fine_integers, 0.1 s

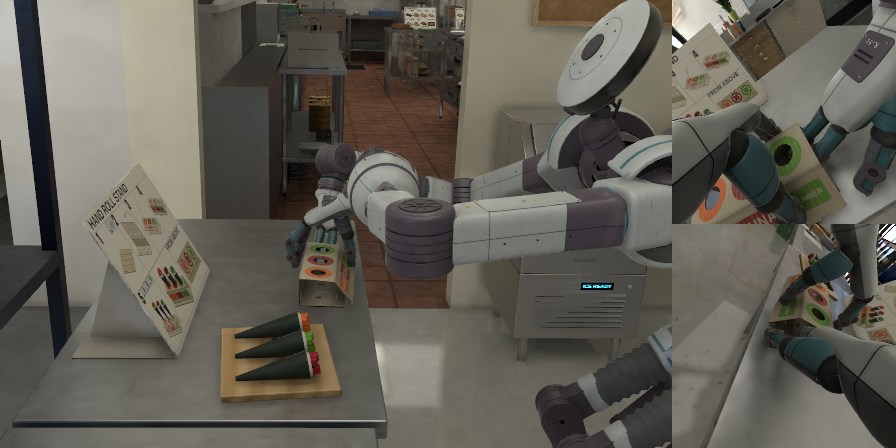R 728 -265 -9, 7 -9 -99, 17 98 -8, 60, tips 89 108 107, 47 181 114, 8 195 119. L 731 -116 44, 0 1 -100, -100 1 0, 108, tips 21 5 153, 30 -123 156, 6 -124 155. Base. Camera 673 1485 660, 2 -95 -31, -100 -3 2
72761,-26491,-903,2618,30504,-1272,5973,8866,10804,10678,4699,18100,11408,805,19535,11865,73145,-11586,4360,-22001,22312,177,10818,2100,548,15308,2980,-12266,15573,555,-12353,15452,0,0,0

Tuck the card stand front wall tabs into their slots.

72637,-26962,-2560,2509,30623,-3450,4575,8873,10760,10653,4799,18400,10608,828,16152,14944,73484,-11620,4118,-21987,22287,126,9370,2134,-102,15484,2983,-12254,15613,551,-12365,15443,2,0,0
